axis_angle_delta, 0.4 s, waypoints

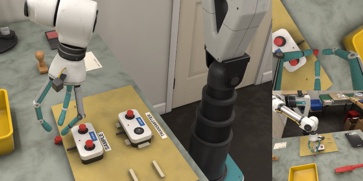R 570 146 61, 30 3 -95, 57 -81 16, 28, tips 0 -21 199, 17 10 200, -18 10 199. Camera 541 722 587, -23 -76 -61, -95 30 -1

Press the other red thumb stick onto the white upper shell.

position: 0.8 -0.2 -0.8; rotation: 0.18 -0.96 -0.22 2.2; gripper: 2.8; thumb: 0.0 0.0 0.0; index: 0.0 0.1 0.0; middle: 0.0 0.0 0.0
